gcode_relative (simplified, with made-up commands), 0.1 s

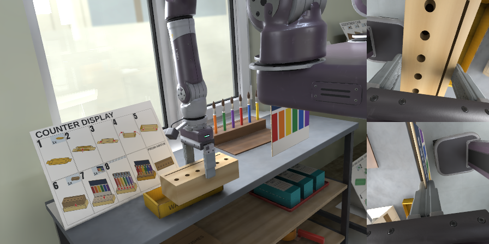R 274 -143 299, 1 0 -100, -100 1 -1, 2. L 357 179 121, 0 0 -100, 100 -7 0, 86. Base. Camera -272 672 502, 78 -56 -29, -61 -79 -11

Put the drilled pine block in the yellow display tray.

T1 G91 G1 X-0.1 Y0.5 Z0.1 A0.0 B0.0 C0.0 S0.0
T2 G91 G1 X0.0 Y0.5 Z-0.1 A0.0 B0.0 C0.0 S76.0
M100 (base) -9.2 23.1 -0.1
